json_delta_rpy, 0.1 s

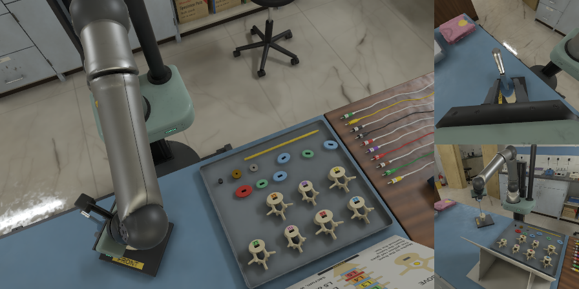R 461 -95 236, -41 -52 -75, -78 62 0, 30. Base. Camera 732 114 904, -47 12 -87, 37 92 -7

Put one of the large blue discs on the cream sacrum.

{"arm": {"position": {"x": 0.0, "y": 0.0, "z": -23.1}, "grip": 0.00}}
